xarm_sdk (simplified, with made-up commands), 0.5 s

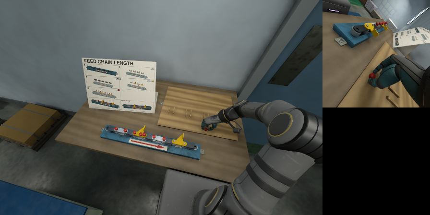R 426 16 881, 0 0 -100, 0 100 0, 8, tips 13 25 105, 13 55 106, 5 37 62. Base. Head 13 50. Camera 14 176 1504, 62 14 -77, 23 -97 0
arm.set_servo_cartesian([426.3, 15.9, 881.3, -179.8, -0.2, 180.0])
arm.set_gripper_position(90)
arm.move_thumb(12.7, 24.7, 104.6)
arm.move_index(13.0, 54.8, 105.5)
arm.move_middle(5.1, 36.8, 61.9)
base.move(0.0, 0.0, 0.0)
head.move(13.1, 50.3)

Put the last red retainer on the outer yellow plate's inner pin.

arm.set_servo_cartesian([426.2, 16.1, 880.6, -179.8, -0.2, 179.9])
arm.set_gripper_position(0)
arm.move_thumb(12.8, 32.8, 102.9)
arm.move_index(13.9, 45.4, 103.2)
arm.move_middle(5.1, 36.8, 59.9)
